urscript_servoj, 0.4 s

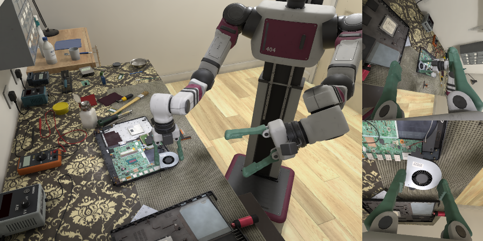R joints 48 15 57 22 -99 148, 572 -267 829, 7 11 -99, -63 77 4, 69. L joints 69 7 48 63 -72 29, 679 -12 1039, 33 -82 -46, -1 -49 87, 100. Torso joints 739. Camera 1186 79 1502, -73 -35 -59, -43 90 -1
servoj([0.8336, 0.2581, 0.9938, 0.3849, -1.7276, 2.5791]) # right
rq_move(78) # right
servoj([1.2090, 0.1268, 0.8391, 1.0912, -1.2555, 0.5100]) # left
rq_move(1) # left
set_torso([0.739])

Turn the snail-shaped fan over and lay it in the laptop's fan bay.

servoj([0.8144, 0.4159, 0.9879, 0.5449, -1.7716, 2.3238]) # right
rq_move(109) # right
servoj([1.2077, 0.1280, 0.8406, 1.0912, -1.2558, 0.5106]) # left
